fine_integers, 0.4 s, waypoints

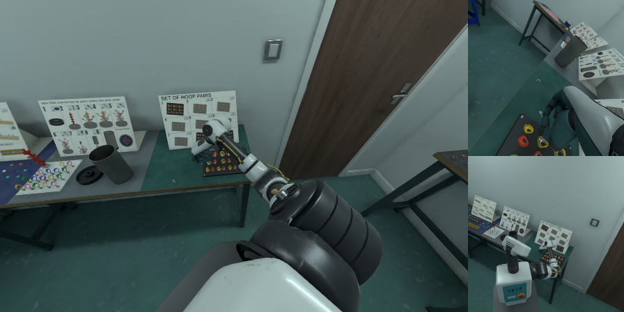R 495 -336 75, 0 0 -100, 65 76 0, 0, tips 18 38 106, 19 51 107, 7 44 65, -10 42 58, -21 41 53. Base. Head -48 47. Camera 48 -64 664, 45 -51 -74, -75 -66 0
49473,-33612,7489,-10964,-29395,29,0,1784,3806,10626,1918,5138,10738,675,4445,6506,-977,4221,5781,-2132,4120,5264,0,0,0,-8455,8189

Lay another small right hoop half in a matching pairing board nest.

46714,-36827,4287,-8873,-30089,1,0,1769,4085,10441,2007,4796,10577,673,4451,6504,-984,4238,5755,-2099,4122,5262,-10,-8,-2,-8453,8189
